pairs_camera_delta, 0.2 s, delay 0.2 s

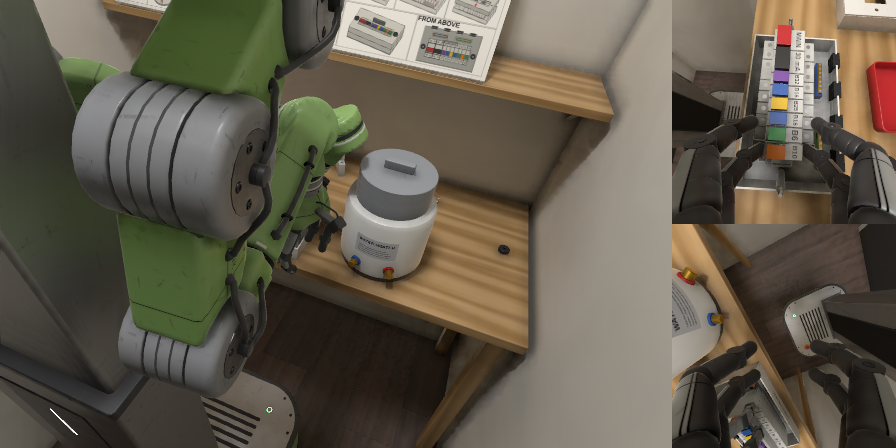R -64 49 711, -8 73 68, -68 46 -57, 58, tips 19 -37 146, 18 37 146, -18 37 147, -18 -37 146. L -125 -48 877, -55 49 68, 31 -63 71, 58, tips 18 37 146, 18 -36 147, -18 -29 149, -18 28 149. Base. Camera 1442, 8 -73 -68

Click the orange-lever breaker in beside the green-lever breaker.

R: position x=+0 y=+0 z=+0 grip=+1 thumb thumb_x=+0 thumb_y=+0 thumb_z=+0 index index_x=+0 index_y=+0 index_z=+0 middle middle_x=+0 middle_y=+0 middle_z=+0 ring ring_x=+0 ring_y=-1 ring_z=+0 | L: position x=-2 y=+9 z=+7 rotation rx=+0.0 ry=+0.0 rz=-0.1 middle middle_x=+0 middle_y=+13 middle_z=-2 ring ring_x=+0 ring_y=-14 ring_z=-3 | base forward=+0 left=+0 turn_left=+0.0
